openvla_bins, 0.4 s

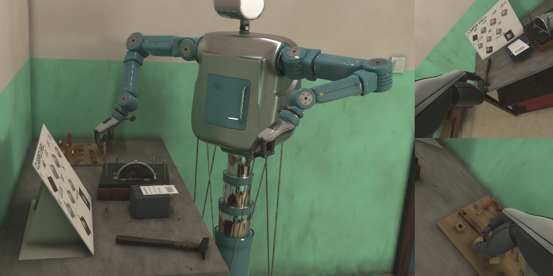R -437 45 2244, -6 97 26, -93 4 -36, 0, tips 15 36 124, 17 56 125, 6 44 66. L 182 76 1630, -6 96 26, 83 -9 55, 0, tips 33 -78 95, 29 -110 121, 5 -40 64. Base. Camera 1535, 6 -96 -26

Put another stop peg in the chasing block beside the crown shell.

138 93 93 128 120 126 0 128 125 129 127 130 129 128 129 126 128 128 128 128 128 128 0 128 128 128 128 128 128 128 128 128 128 128 128
